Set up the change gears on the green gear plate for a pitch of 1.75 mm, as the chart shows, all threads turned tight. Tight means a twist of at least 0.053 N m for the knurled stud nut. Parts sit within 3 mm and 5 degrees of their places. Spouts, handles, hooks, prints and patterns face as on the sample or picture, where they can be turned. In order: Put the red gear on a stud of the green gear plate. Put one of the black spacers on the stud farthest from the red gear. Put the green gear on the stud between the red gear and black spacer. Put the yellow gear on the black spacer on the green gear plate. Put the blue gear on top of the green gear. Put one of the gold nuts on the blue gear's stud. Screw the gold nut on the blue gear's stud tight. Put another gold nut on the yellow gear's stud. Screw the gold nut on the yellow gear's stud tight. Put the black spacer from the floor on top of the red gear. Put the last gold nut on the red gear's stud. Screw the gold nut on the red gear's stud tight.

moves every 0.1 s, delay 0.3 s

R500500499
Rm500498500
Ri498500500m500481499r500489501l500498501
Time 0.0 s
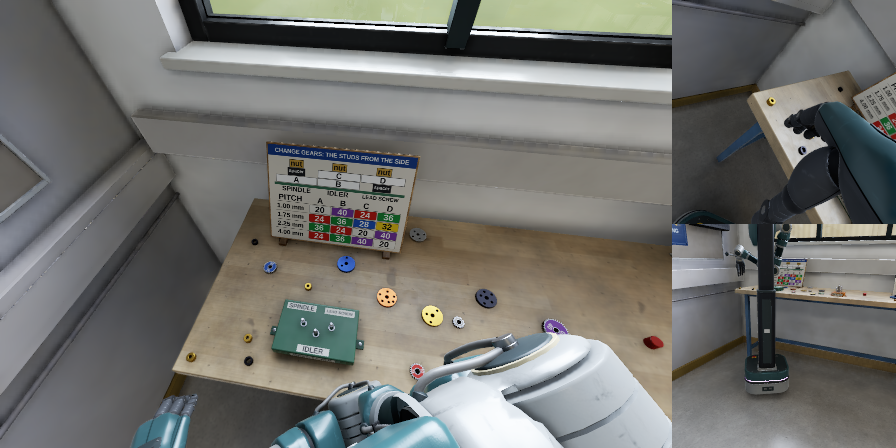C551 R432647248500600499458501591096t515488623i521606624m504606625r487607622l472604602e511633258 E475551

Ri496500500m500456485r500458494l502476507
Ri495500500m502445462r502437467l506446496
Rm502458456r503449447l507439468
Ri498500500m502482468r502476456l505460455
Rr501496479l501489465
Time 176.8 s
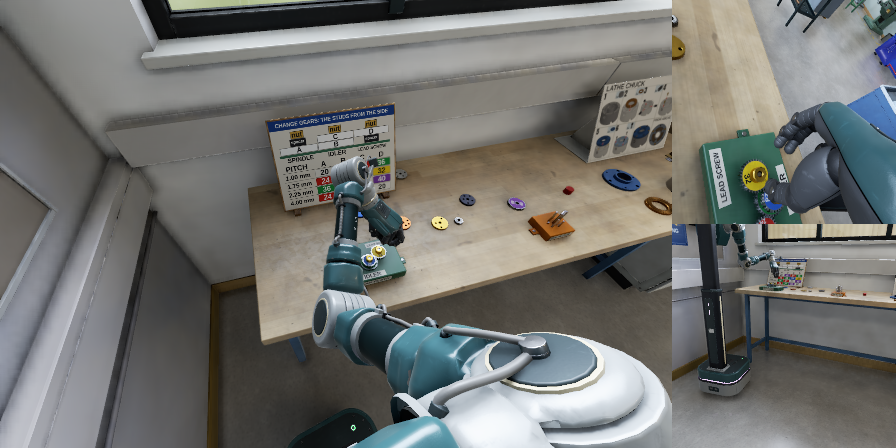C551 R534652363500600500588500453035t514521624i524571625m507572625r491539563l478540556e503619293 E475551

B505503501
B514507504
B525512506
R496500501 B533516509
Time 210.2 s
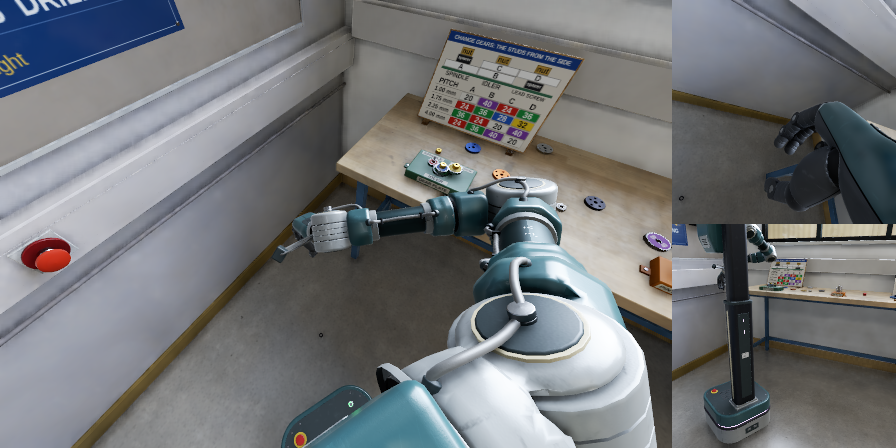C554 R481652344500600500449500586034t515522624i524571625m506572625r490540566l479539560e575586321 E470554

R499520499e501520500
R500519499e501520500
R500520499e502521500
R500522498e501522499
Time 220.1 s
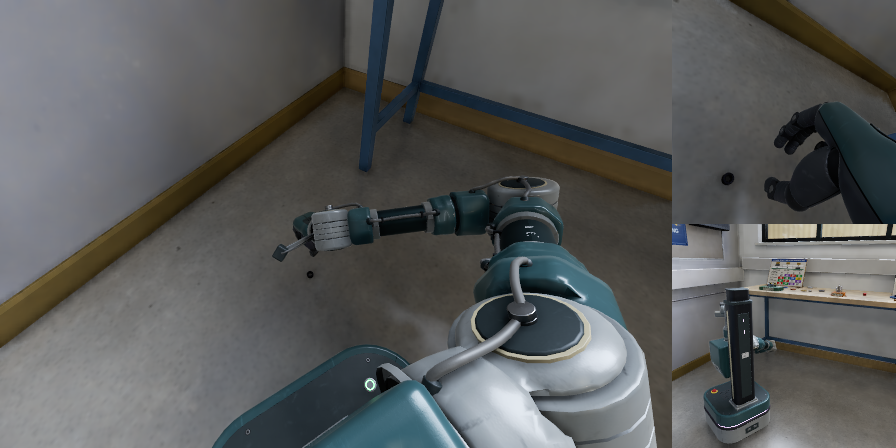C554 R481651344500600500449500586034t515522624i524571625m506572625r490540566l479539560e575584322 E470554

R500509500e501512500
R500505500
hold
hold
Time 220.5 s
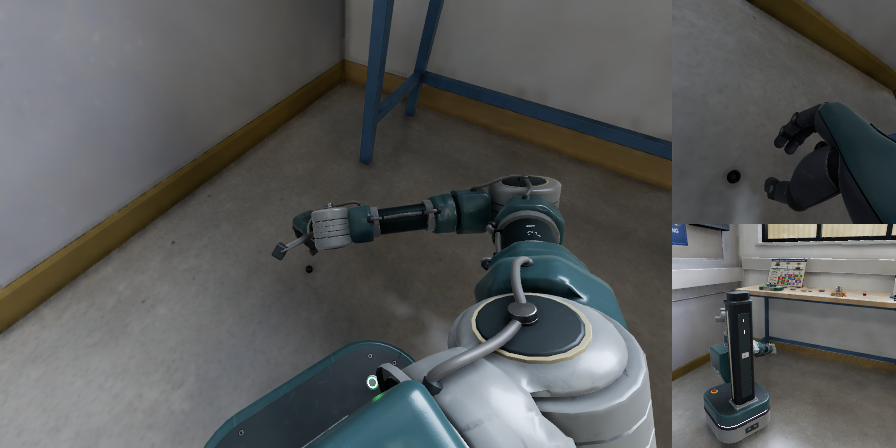C554 R481650344500600500449500586034t515522624i524571625m506572625r490540566l479539560e576584322 E470554

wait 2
Ri500501501
Rt500497501i499506502m500496498
Rt500486502i497517503m499483487
Rt500475501i496527500m499474469
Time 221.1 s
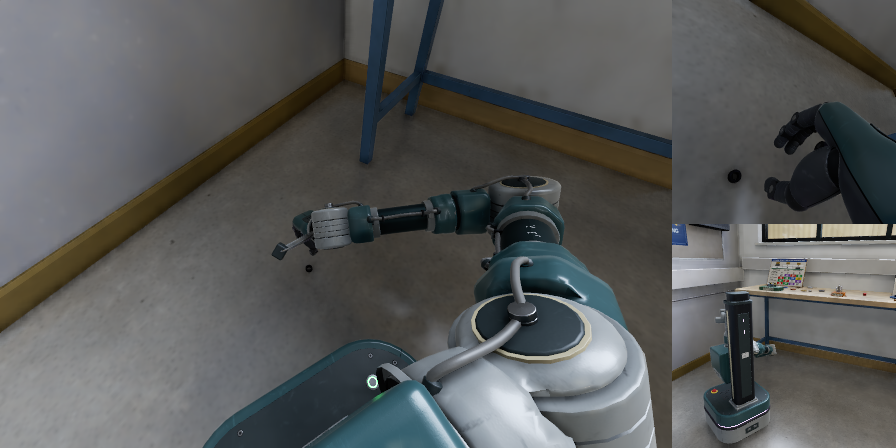C554 R481650344500600500449500586034t515522624i524571625m506572625r490540566l479539560e576585322 E470554

Rt501471498i495527497m500477460
Rt501479496i494517495m501489468
Rt500489497m501498480
Rm500500491
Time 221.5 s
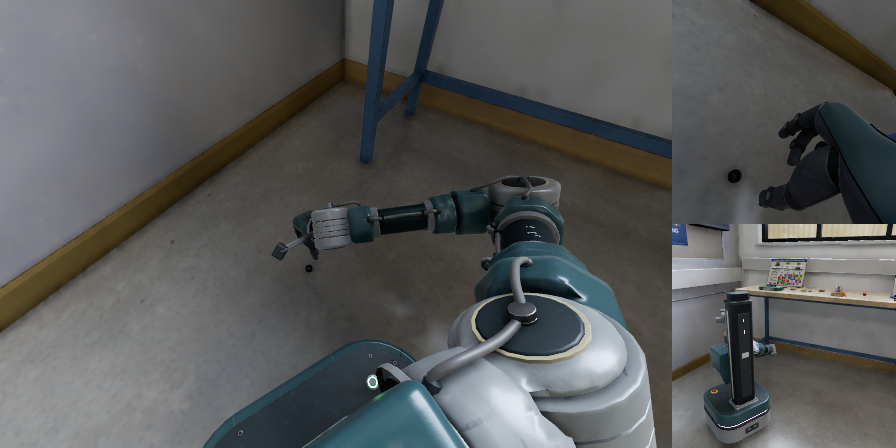C554 R481650344500600500449500586053t515503627i521594627m505549603r490540566l479539560e576585322 E470554

Rm500500495
hold
hold
hold
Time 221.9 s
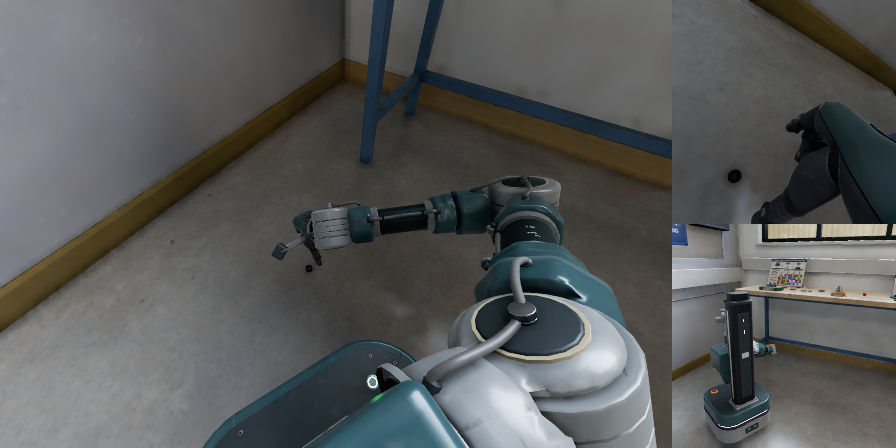C554 R481650344500600500449500586070t515488623i516601625m506543576r490540566l479539560e576585322 E470554

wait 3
R499508499t500505501i499500500
R499518499t500512501i499494500
R498531499500501500500t500515501i500489500
R497541500500502500500t500513497i500489498
R497546499t500512490i500490490
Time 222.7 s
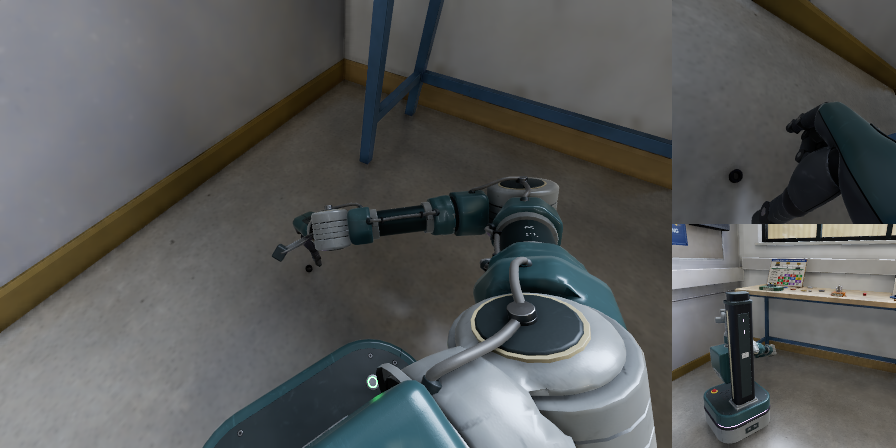C554 R481653344500600500449500586067t515490624i515601625m506543574r490540566l479539560e575586322 E470554

R498544499500501500500t501513483i501488483e489519495
R499534499i501490485
R499523500t501510491i502490491
R500511500t500504499i500501501
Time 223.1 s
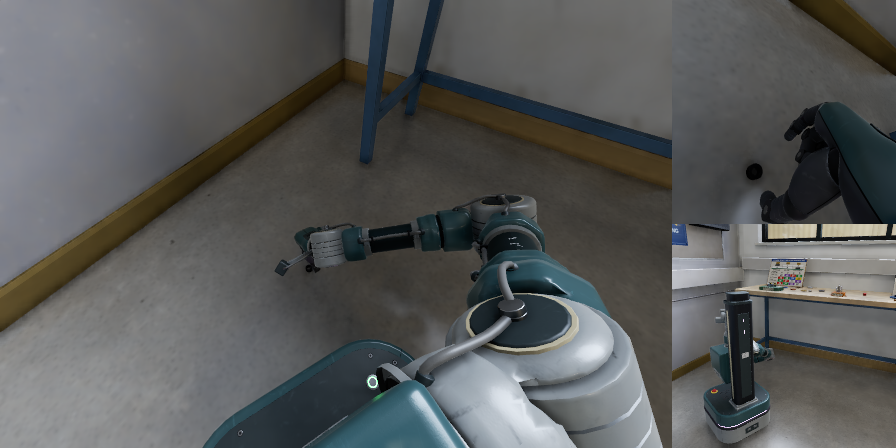C554 R480670344500600499451501587040t515509618i515584620m506543574r490540566l479539560e572594319 E470554

Rt500506498i501496498m500500498r500501499l500500499
R500499500t500503499i500495499m500501500r500501500
Rt500503499i500499498m500500501
Ri500497500m500500501r500500501
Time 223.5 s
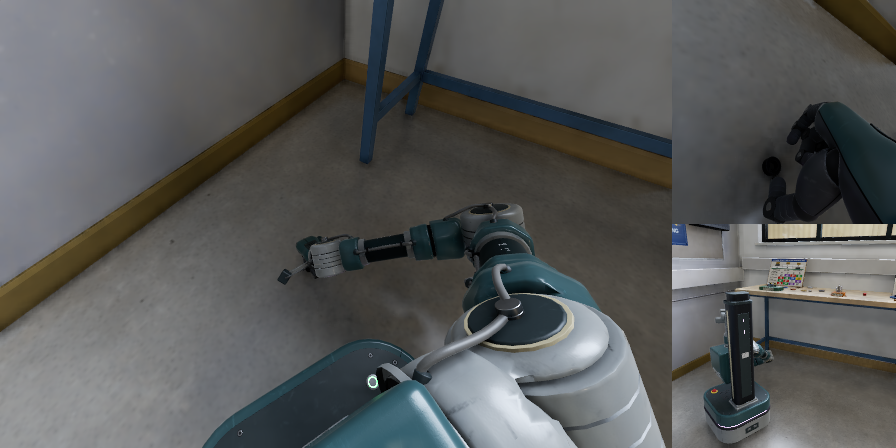C554 R480678343500600499451501587026t516519607i516576609m506543574r490540566l479539560e569598318 E470554

Rt500501500l500500501
R500499501t500501500
R501499502t500502499i500497499m500500499r500500499l501500500
Rt501507498i501493498m500500497r500500497l501500498
Rt501500500i500499500m500500499r500500499l501500500
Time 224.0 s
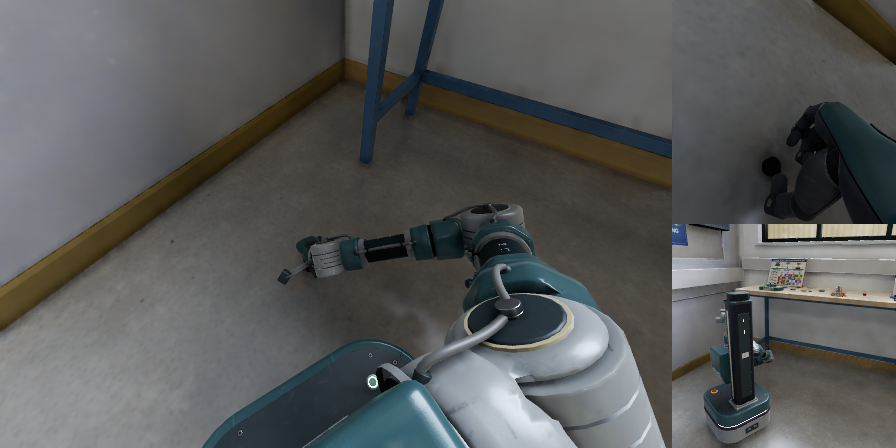C554 R480678343500600500451500587020t516523606i517571607m506544575r490540566l479539559e569598318 E470554

Ri499502501m500500501r500500501l500500501
Rl500500501
R499503499i500502501
R499508499
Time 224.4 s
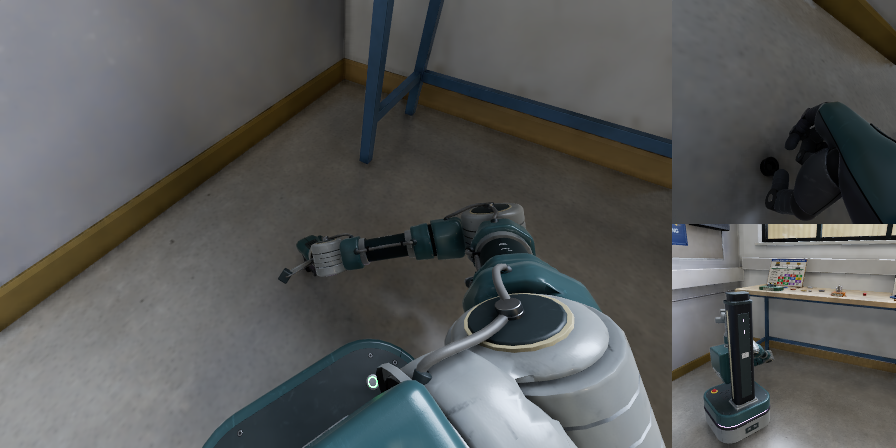C554 R480678344500600500451500587013t517527605i518566606m506544572r490540564l479539559e569598318 E470554

R500511499
R501512499
R500512499
R499511500
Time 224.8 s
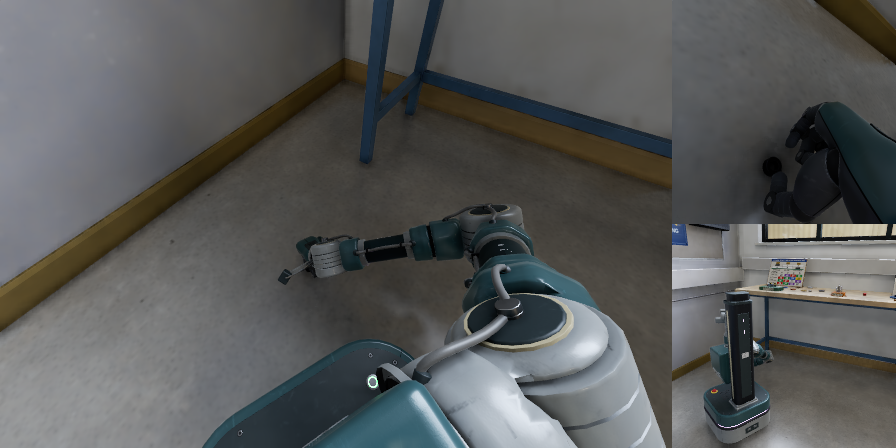C554 R480680344500600500451500587018t517524606i517570608m506544574r490540566l479539560e568598318 E470554

R500508500
hold
hold
Rt500502501i500499501
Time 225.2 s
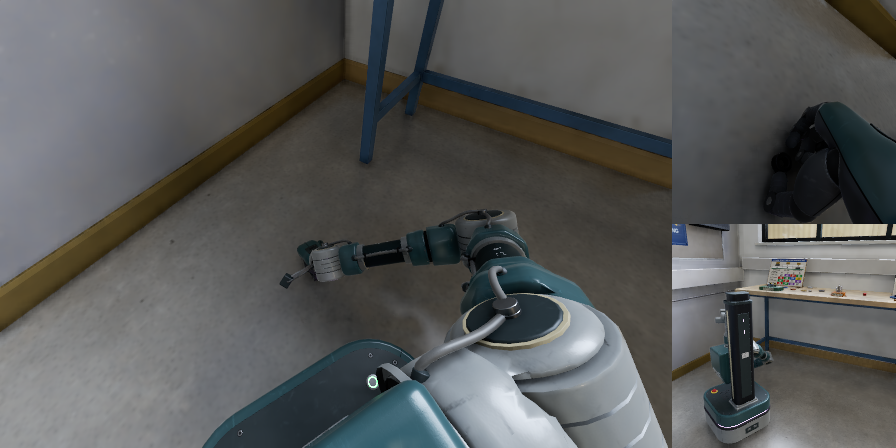C554 R480684344500600500451500587018t517523606i517569607m506544574r490540566l479539560e567601317 E470554

Rt500504501i500496501
hold
Rt500504501
R501506499i500496501
Rt501505500
Rt501500500i500496501
Rt500499500i500496500
Ri500496501
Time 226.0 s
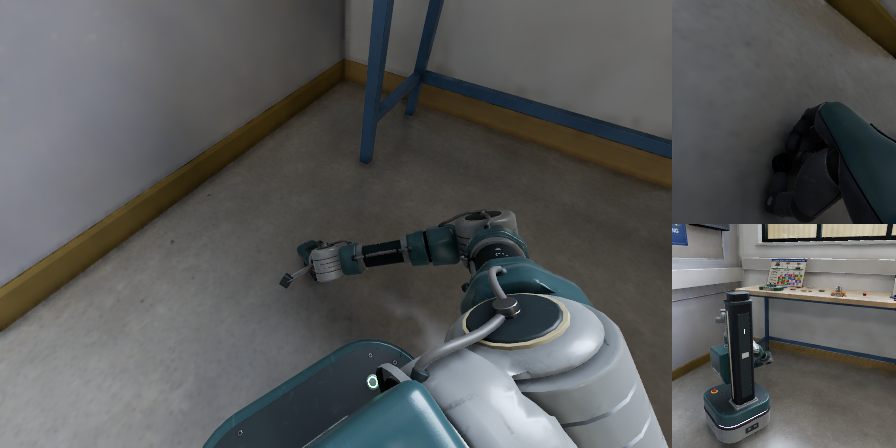C554 R480684344500600500451500587016t517524606i517566607m506544574r490540566l479539560e567601317 E470554

Ri500496501
hold
Ri500496501
Ri500495501
hold
hold
Ri501495500
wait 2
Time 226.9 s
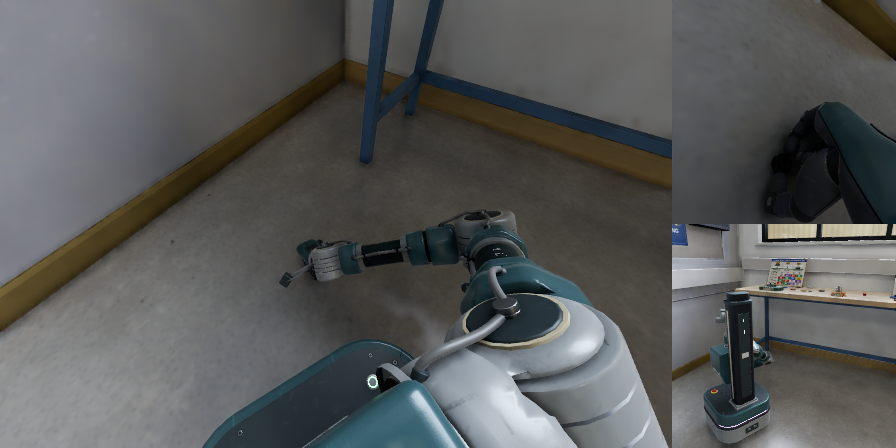C554 R479684345499600500452499587014t517523606i518562607m506544574r490540566l479539560e567601317 E470554

Ri500495500
hold
hold
hold
hold
Ri500495500
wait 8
Rt500502500i500498500
Rt501505499i501496498m500500498r500500498l500501498
Rt501508498i502493497m500500497r500500497l501500497
Rm500500497l501500497
Rt500505499i501492498m500500497r500500497l501500497
R501504497m500500497r500500497
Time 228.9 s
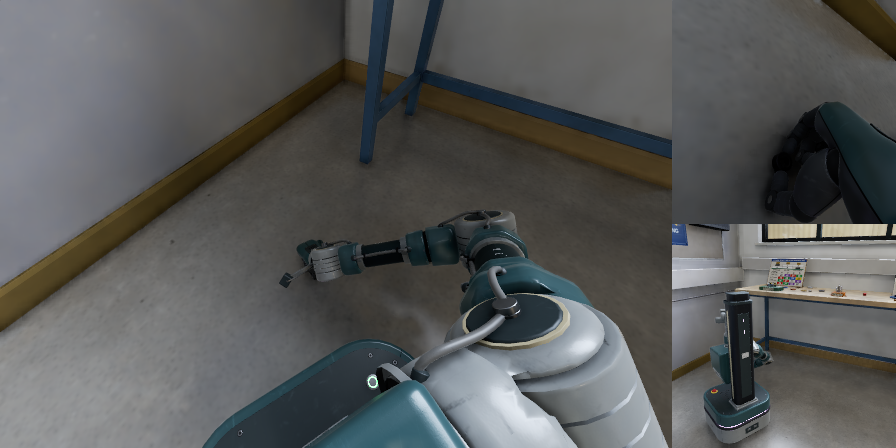C554 R479684345499600500451500587010t517526605i519559607m506544573r490540565l479539559e567601317 E470554

R501501498m500500497l500500498
R502498498m500500497r500500497l500500498
R502495499
R501492500t500502498m500500497r500501497l500501498
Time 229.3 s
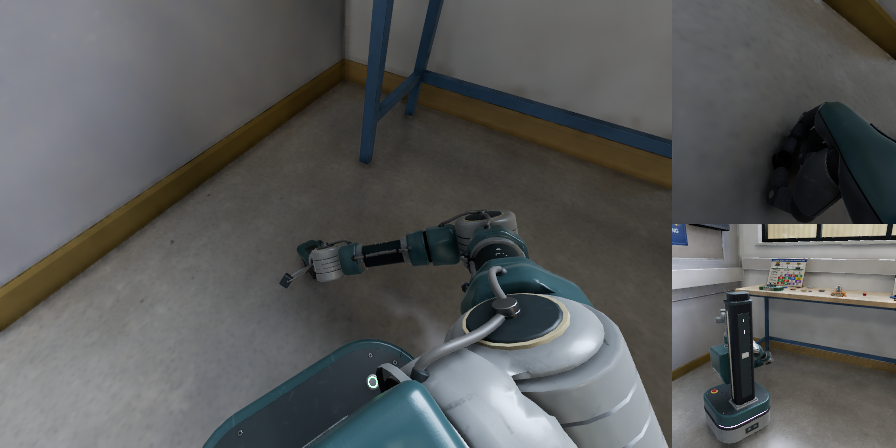C554 R480684344499600500451500587007t517529606i518560608m506544569r490540561l479539555e567601317 E470554

R499489500t499499499i501494497m500500497l500501498
R499487500e502493504
R500485500m500501499r500502499l500501499e503491505
R501480500i501496498m500501500l500501500
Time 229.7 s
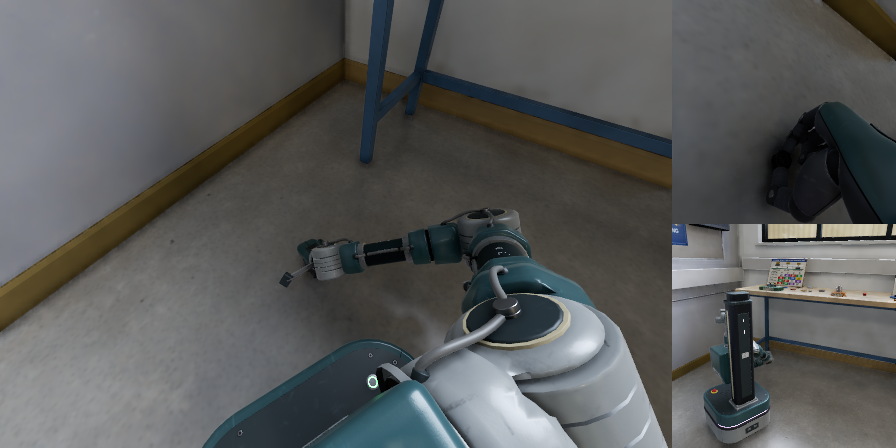C554 R480682344500600500451500587007t518529607i518559608m506544566r490540558l479540553e568600317 E470554

R501476500r500501500
R500477500
R500482500
R499489500
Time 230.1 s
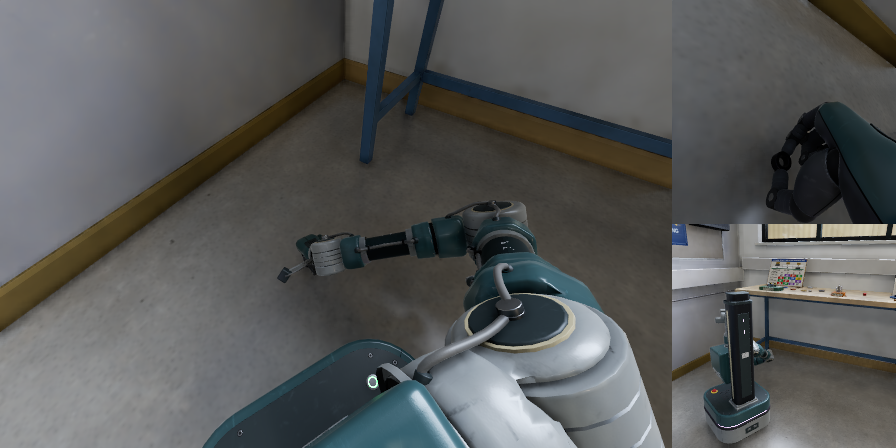C554 R480674344500600500451500587009t517527607i519558608m506544564r490542557l478541552e570597318 E470554

hold
hold
hold
hold
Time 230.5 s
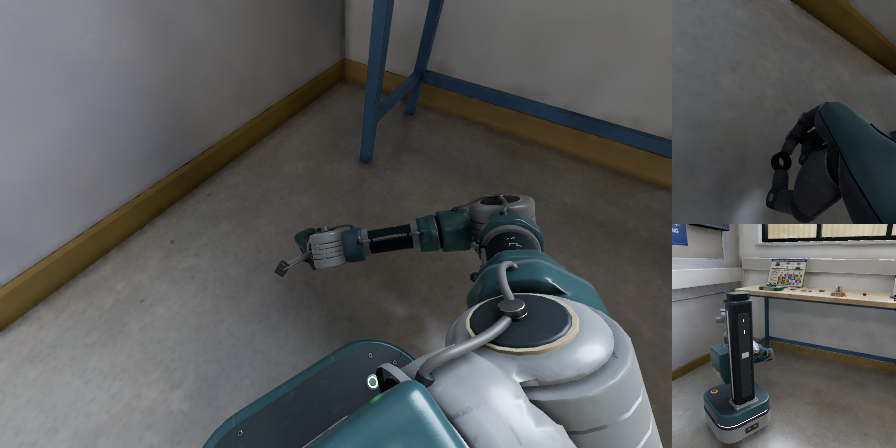C554 R480668344500600500451500587009t517527607i519558608m506545564r490542557l478541552e571594320 E470554

R500499500
R500498500
R500495500e500494501
R500491500e500490501
R500488500e500487500
R501486500e500485499
R500482500e500482500
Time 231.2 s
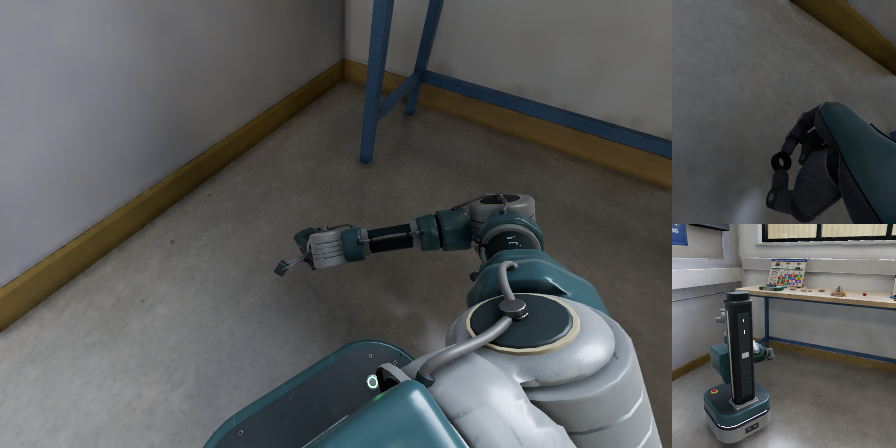C554 R480668343500600500451500587009t517527607i519558608m506545564r490542557l478541552e571594320 E470554

R500479500e500480500
R500476500e500479500
R500473500e501477500
R500474500e501477501
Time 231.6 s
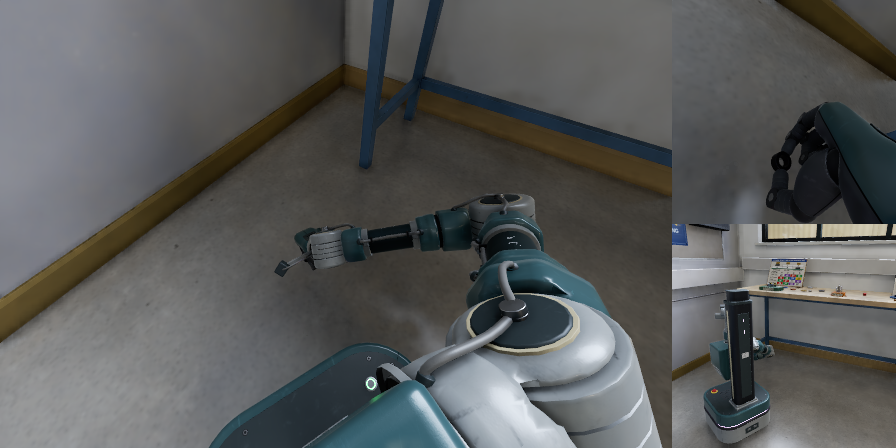C554 R480668344500600500451500587009t517527607i519558608m506545564r490542557l478541552e571594320 E470554

R500477500e500479500
R500480500e500480500
R500480500e500480500
R500481500e500480500
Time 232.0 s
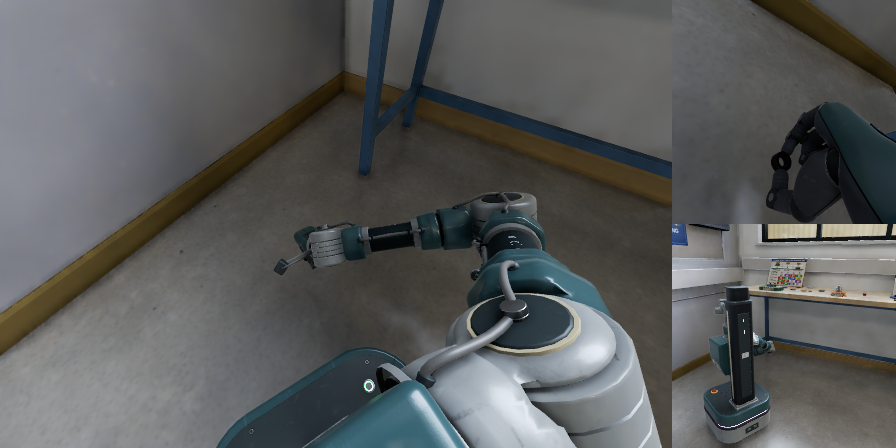C554 R480666344500600500451500587009t517527607i519558608m506545564r490542557l478541552e571594320 E470554

R500479500e500480500
R500480499e500480500
R500479500e500480500
R500479500e500480500
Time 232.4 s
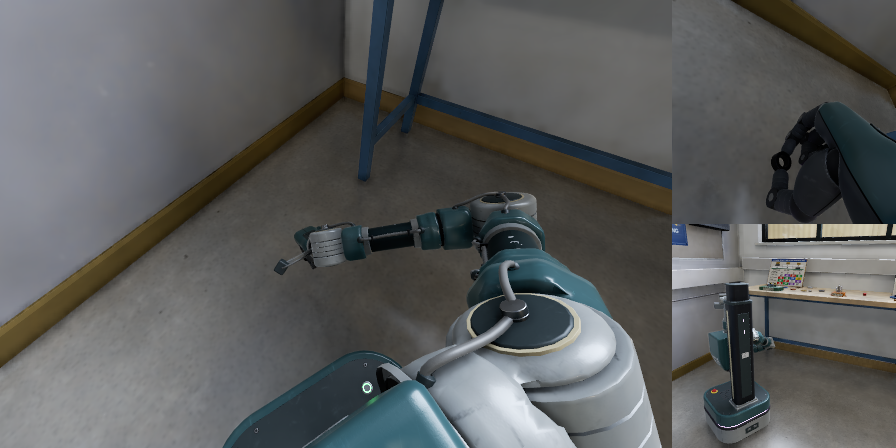C554 R480667344500600500451500587009t517527607i519558608m506545564r490542557l478541552e571594320 E470554

R500479500t501501499m500500501l501500501e500480500
R500480499e500480500
R500480499e500480500
R500480500e500481500
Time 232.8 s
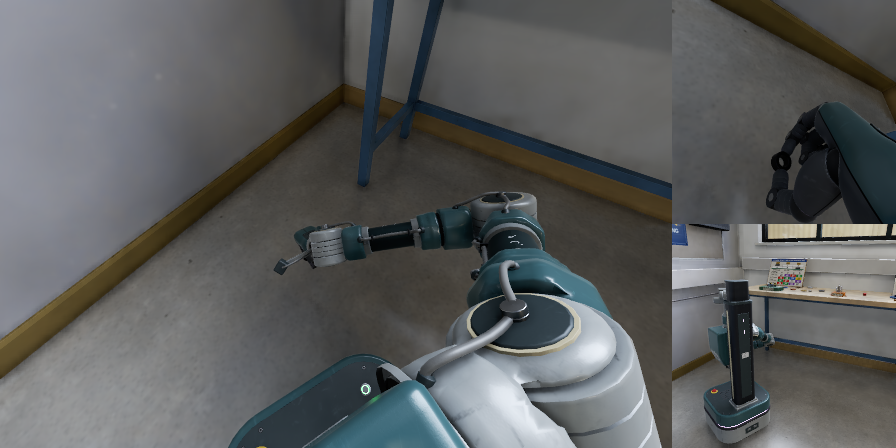C554 R480666344500600500451500587009t517527607i519558608m506545564r490542557l478541552e571594320 E470554

R500481500e500482499
R500481500e499481499
R499479499e499479500
R500478499e500478500
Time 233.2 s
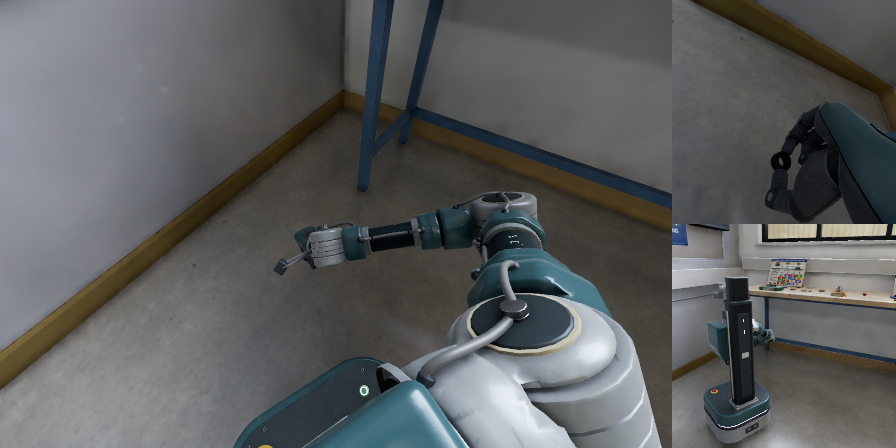C554 R480666344500600500451500587009t518527606i519558608m506545565r490542558l479541553e571594320 E470554

R500477500e500478500
R500478500e500478500
R500477500e500478500
R500478499e500479500
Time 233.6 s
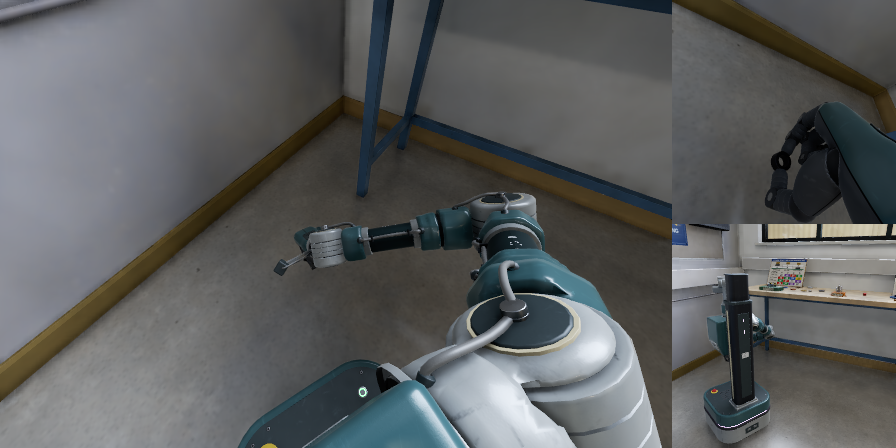C554 R480667343500600500451500587009t518527606i519558608m506545565r490542558l479541553e571594320 E470554

R500479499e500480500
R500480499e500480500
R500478500e500479500
R500479500e500479500
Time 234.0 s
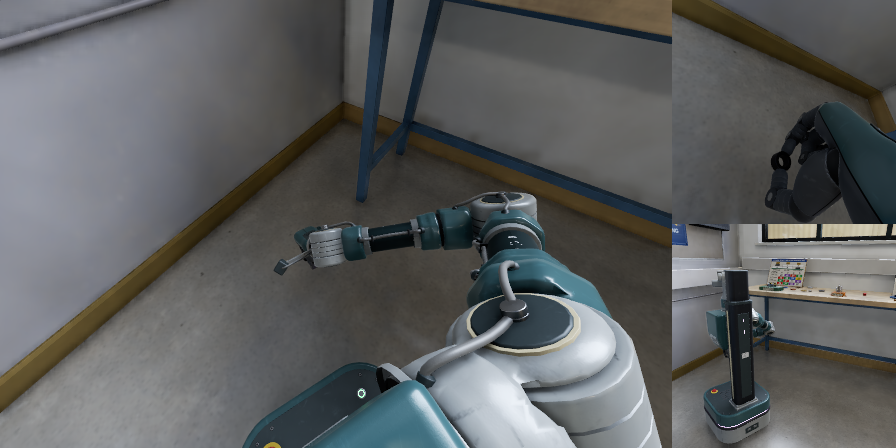C554 R480667343500600500451500587009t518527606i519558608m506545565r490542558l479541553e571594320 E470554

R500479500e500479500
R499479499e500479500
R499478499e500479500
R500479499e500480500
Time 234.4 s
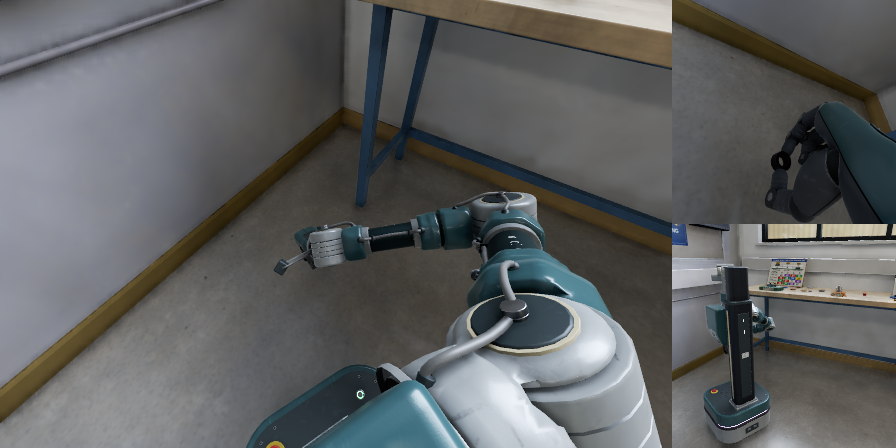C554 R480667343500600500451500587009t518527606i519558608m506545565r490542558l479541553e571594320 E470554

R500480500e500480500
R500479500e500480500
R500480500e500480500
R500480499e500480500
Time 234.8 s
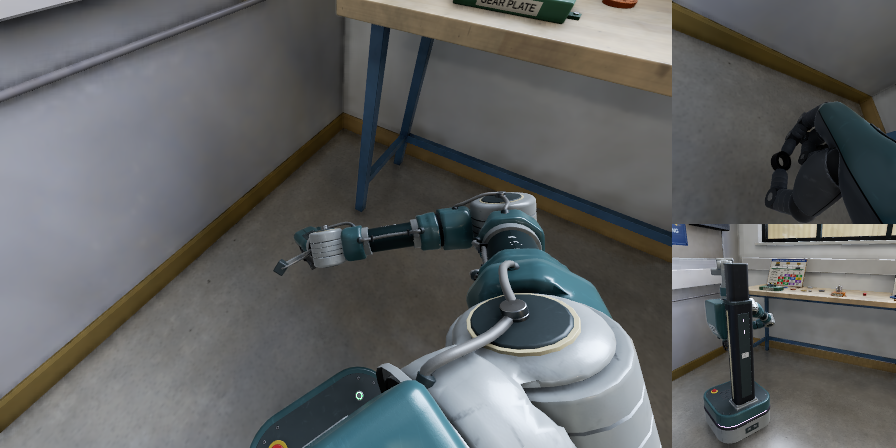C554 R480666343500600500451500587009t518527606i519558608m506545565r490542558l479541553e571594320 E470554

R500480499e500480500
R500480499e500480500
R500480500e500480500
R500481500e500481499
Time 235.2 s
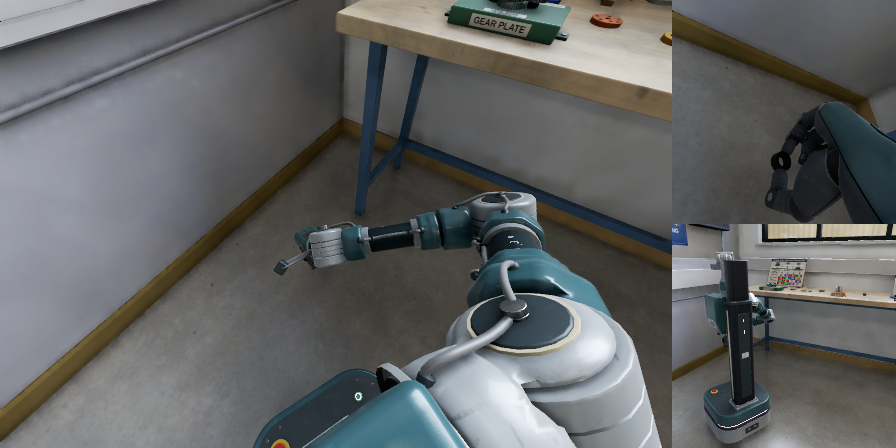C554 R480667343500600500451500587009t518527606i519558608m506545565r490542558l479541553e571594320 E470554

R500483499e499482499
R500487499e499484499
R500490499e499489500
R500494499e500494500
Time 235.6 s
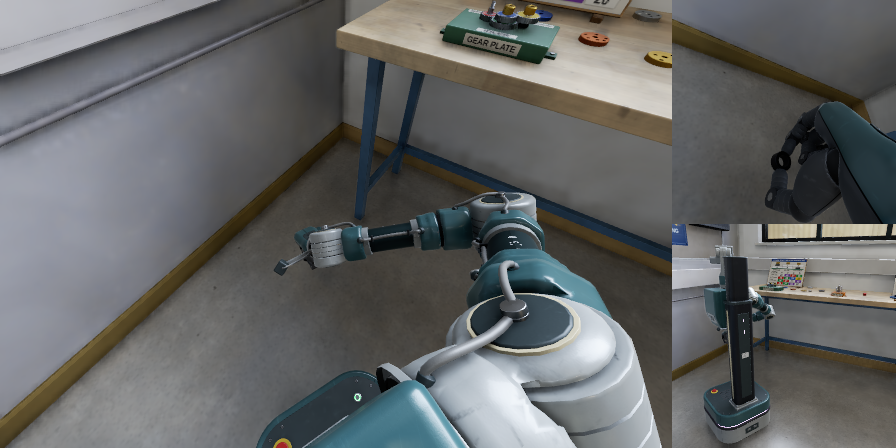C554 R480667343500600500451500587009t518527606i519558608m506545565r490542558l479541553e571594320 E470554

Re500497500
hold
R499499499
hold
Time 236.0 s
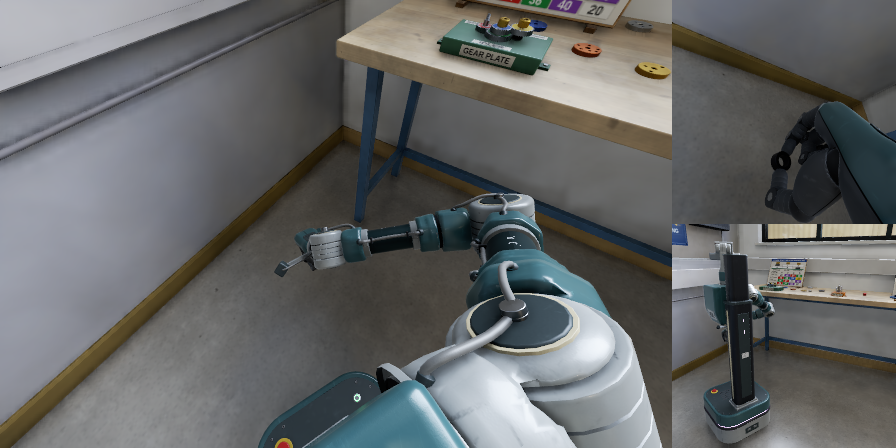C554 R480668343500600500451500587009t518527606i519558608m506545565r490542558l479541553e571594320 E470554

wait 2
R500497499
R500494499e501495500
R500490500e500491500
R500488500e500488500
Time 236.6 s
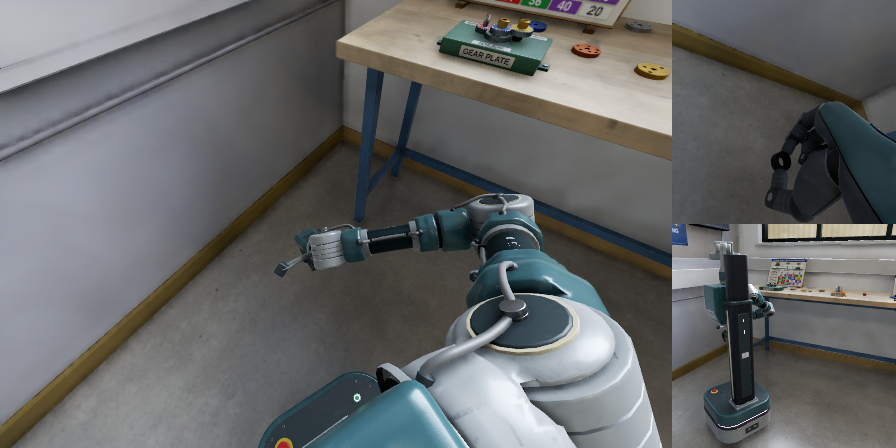C554 R480669343500600500451500587009t518527606i519558608m506545565r490542558l479541553e571594320 E470554

R500485499e500485500
R500482499e500482500
R500478500e500480500
R500476500e501479500
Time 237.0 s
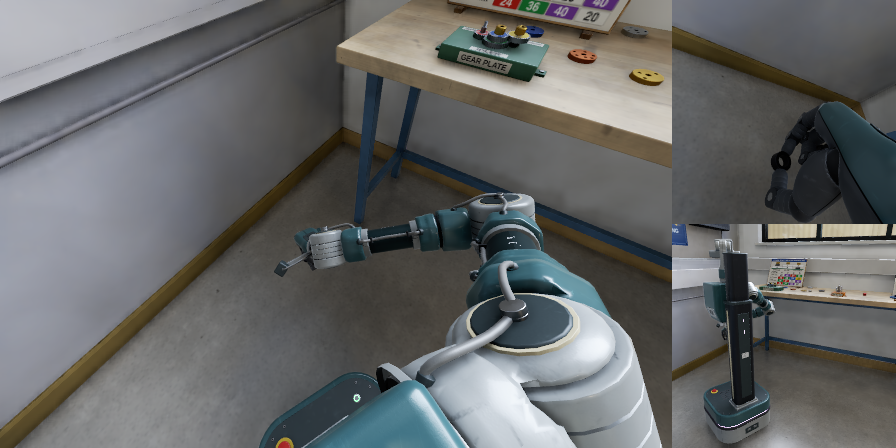C554 R480668343500600500451500587009t518527606i519558608m506545565r490542558l479541553e571594320 E470554

R500474499e501478500
R500476499e501478500
R500478499e500478500
R500479499e500478500
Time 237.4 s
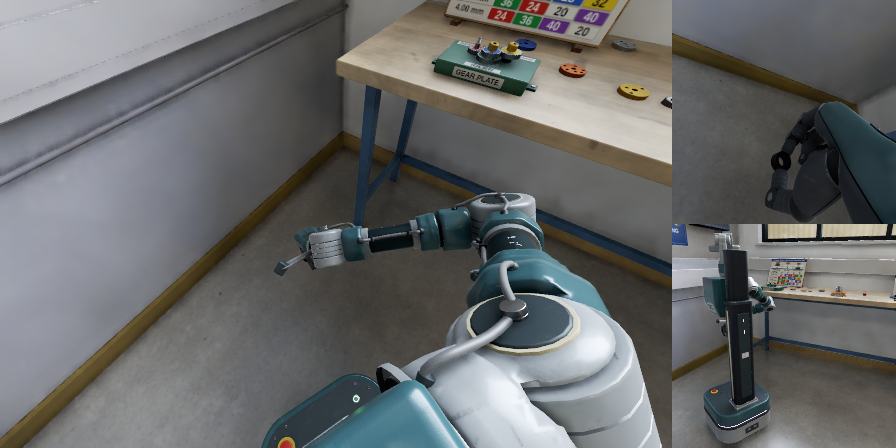C554 R480667343500600500451500587009t518527606i519558608m506545565r490542558l479541553e571594320 E470554

R499477499e500478500
R499477499t499501499e500478500
R500478499e500478500
R500478500e500478500
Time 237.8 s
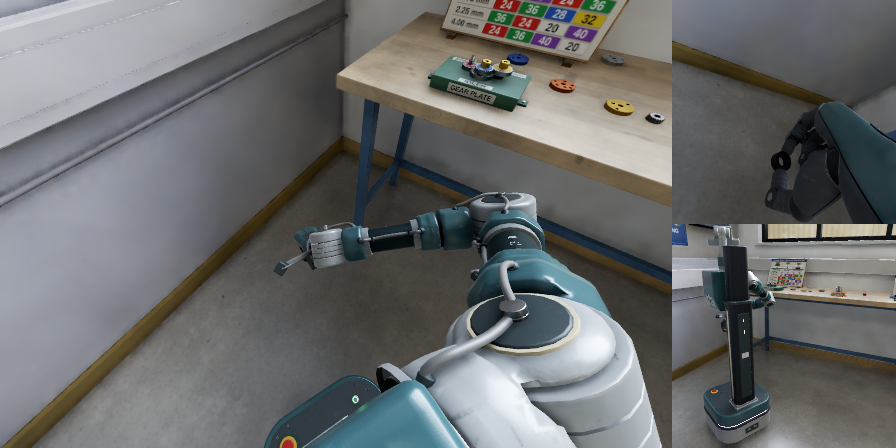C554 R480667343500600500451500587009t518527606i519558608m506545565r490542558l479541553e571594320 E470554

R500479500e500478500
R500478499e500478500
R500477499e501478500
R500477499e500479500
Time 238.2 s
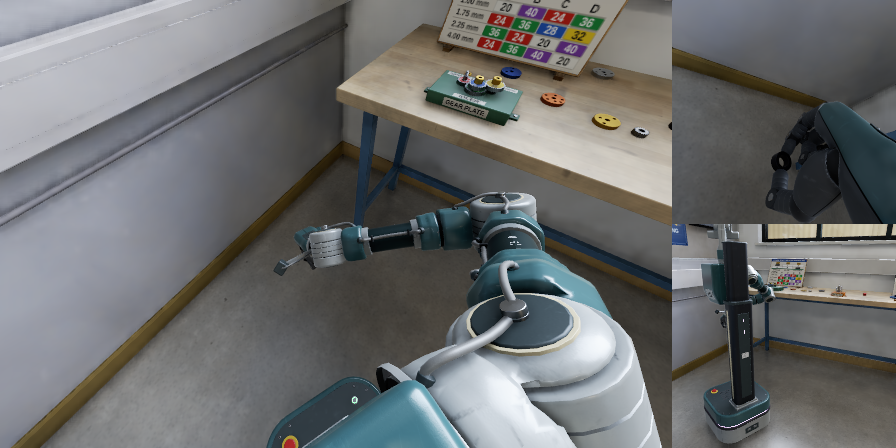C554 R480667344500600500451500587009t517527606i519558608m506545565r490542558l479541553e571594320 E470554

R500479499e500479500
R499480499e500479500
R499479499e500479500
R500477499e501479500
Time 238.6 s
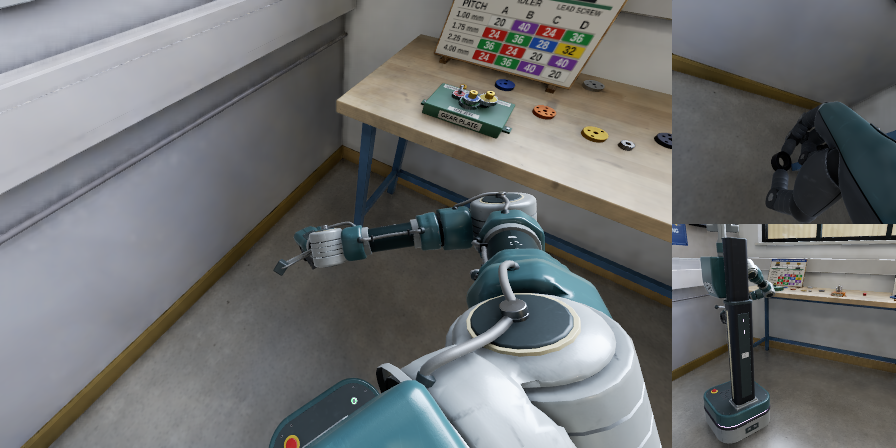C554 R480666343500600500451500587009t517527606i519558608m506545565r490542558l479541553e571594320 E470554

R500479499e501480500
R500480499e500480500
R499480499e500480500
R500480499e500480500
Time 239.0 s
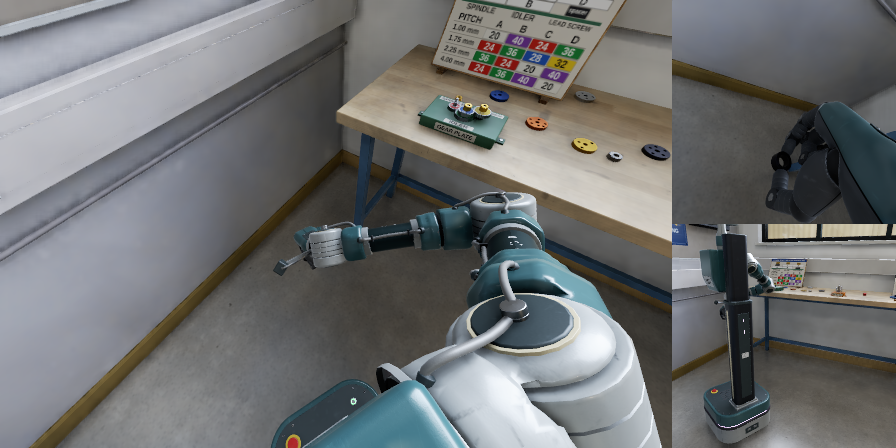C554 R480666343500600500451500587009t517527606i519558608m506545565r490542558l479541553e571594320 E470554

R500480499e500480500
R500480499e500480500
R499479499e500480500
R500480499e500480500
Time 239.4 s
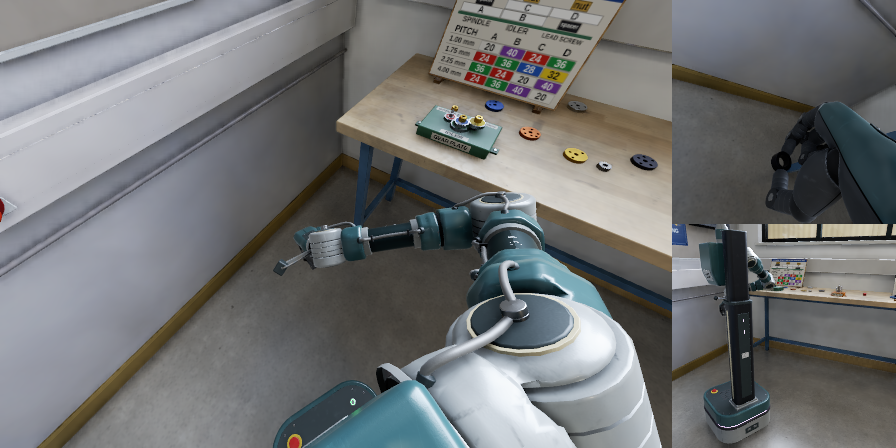C554 R480667343500600500451500587009t517527606i519558608m506545565r490542558l479541553e571594320 E470554

R500480499e500480500
R500481499e500480500
R499479499e500480500
R499478499e500480500
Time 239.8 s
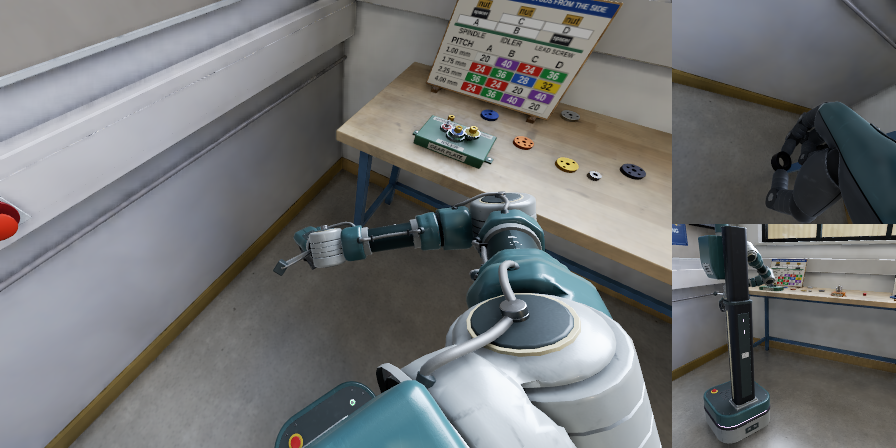C554 R480666343500600500451500587009t517527606i519558608m506545565r490542558l479541553e571594320 E470554

R500480499e501480500
R500481499e501480500
R500480499e500480500
R500480499e500480500
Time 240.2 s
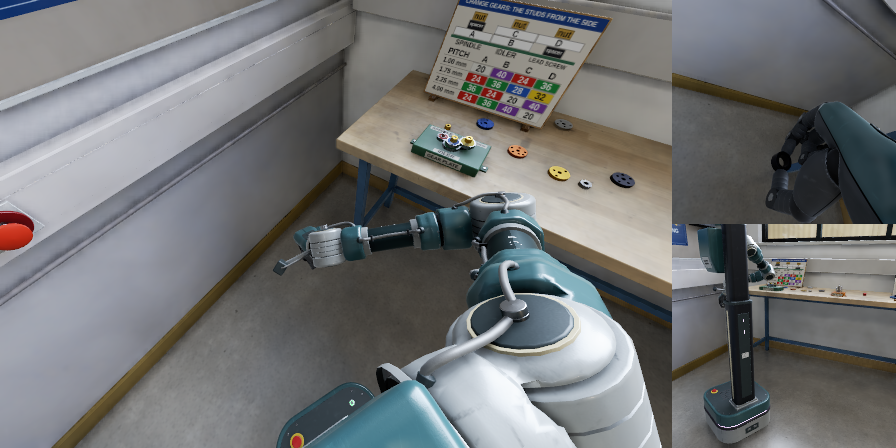C554 R480666343500600500451500587009t517527606i519558608m506545565r490542558l479541553e571594320 E470554

R500480499e500480500
R500480499e500480500
R499479499e500480500
R499480499e500480500
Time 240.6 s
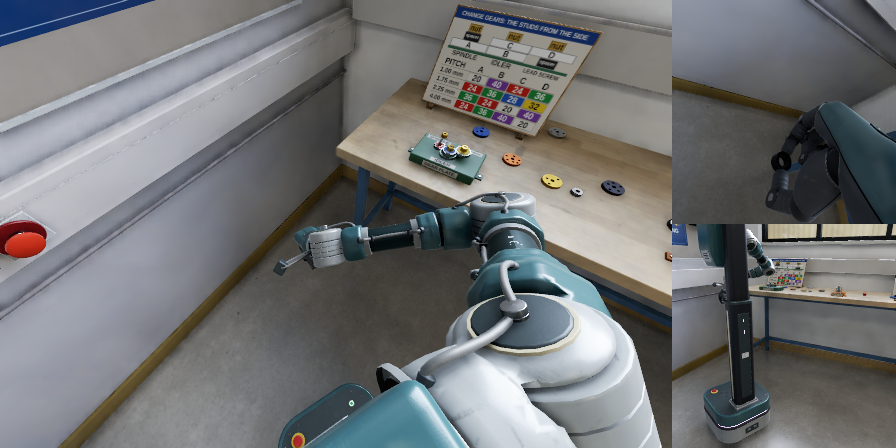C554 R480667343500600500451500587009t517527606i519558608m506545565r490542558l479541553e571594320 E470554

R500480498e500480500
R500481498e501480499
R500483499e500480499
R500486499e499482499
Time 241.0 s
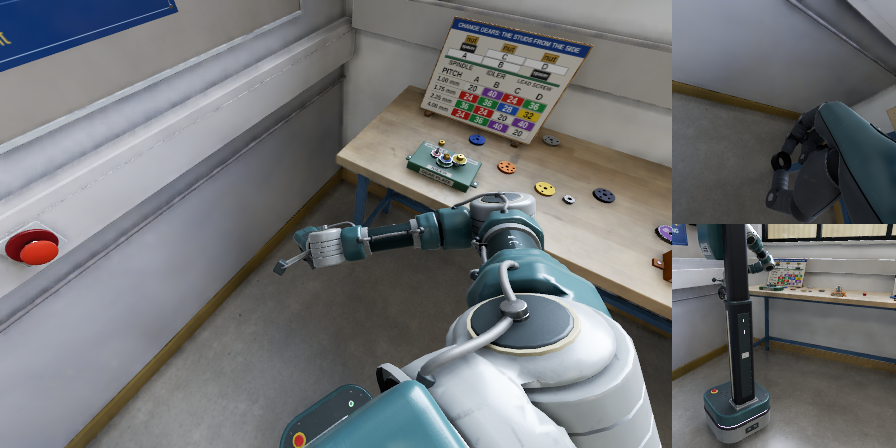C554 R480667343500600500451500587009t517527606i519558608m506545565r490542558l479541553e571594320 E470554

R500490499e500488499
R499493498e500493500
R499496498
hold
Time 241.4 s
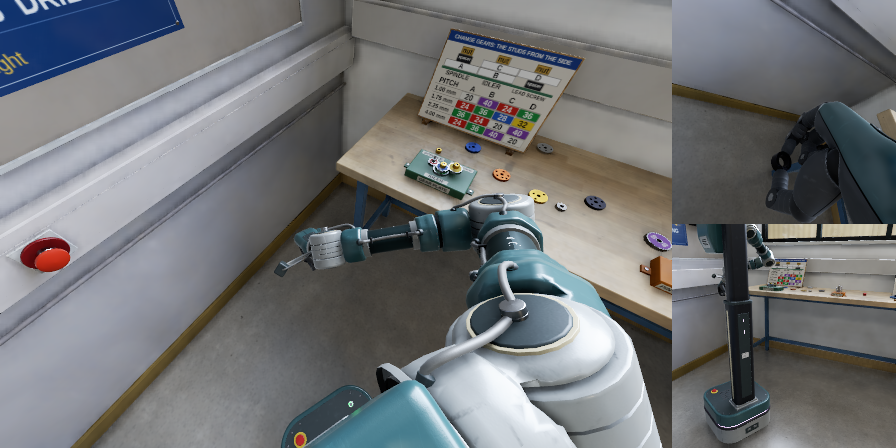C554 R480668343500600500451500587009t517527606i519558608m506545565r490542558l479541553e571594319 E470554

hold
R500497499
R500492499e501492500
R500483499e501484500
R500476499e501478500
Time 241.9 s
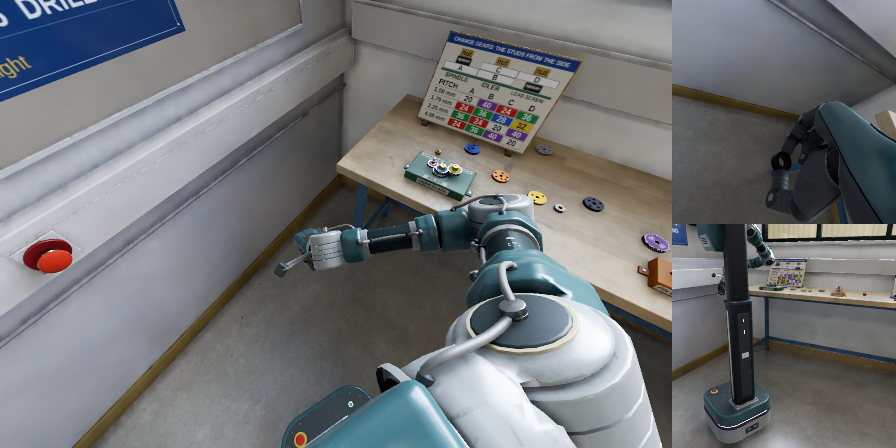C554 R480668343500600500451500587009t517527606i519558608m506545565r490542558l479541553e571594319 E470554

R500473499e501476500
R500474499e501476501
R499478499e500479500
R499485499e499481499
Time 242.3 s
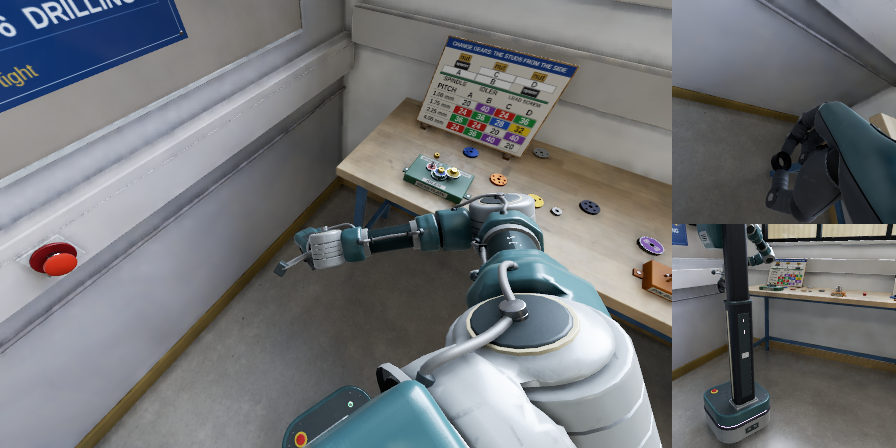C554 R480667343500600500451500587009t517527606i519558608m506545565r490542558l479541553e571593319 E470554

R499492499e499488499
R500498498
hold
hold
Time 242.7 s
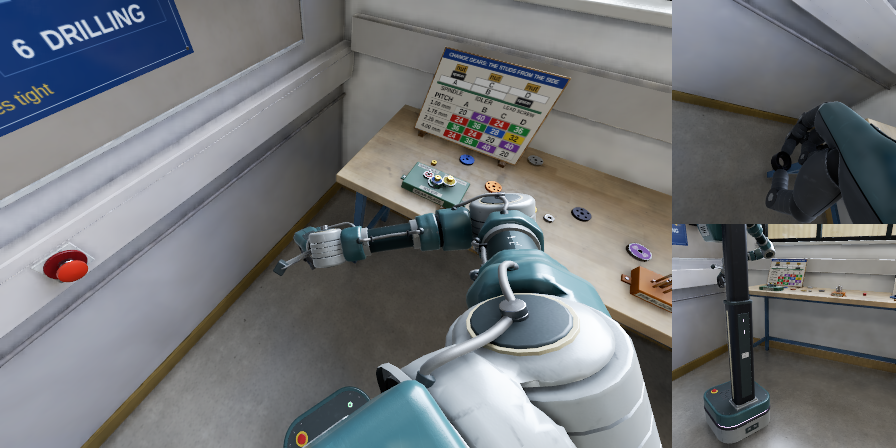C554 R480667343500600500451500587009t517527606i519558608m506545565r490542558l479541553e571593319 E470554

hold
hold
Re503509492
Re505519483
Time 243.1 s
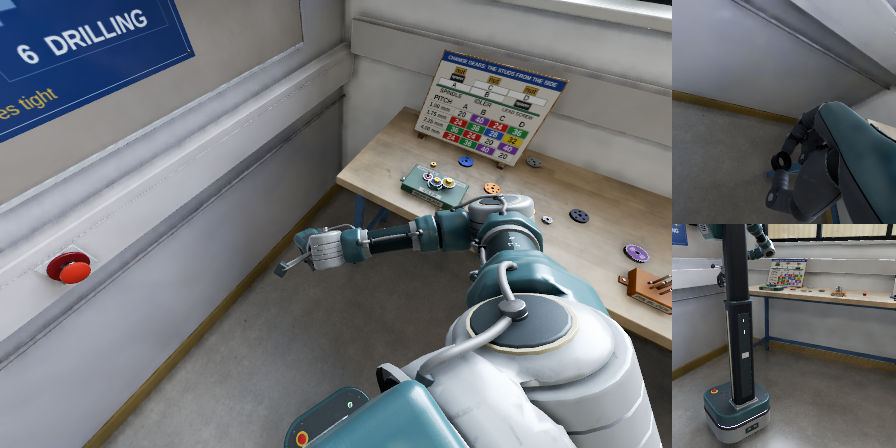C554 R480668343500600500451500587009t517527606i519558608m506545565r490542558l479541553e571594319 E470554

Re505524478
R500500498e504524477
Re502524476
Re500525474
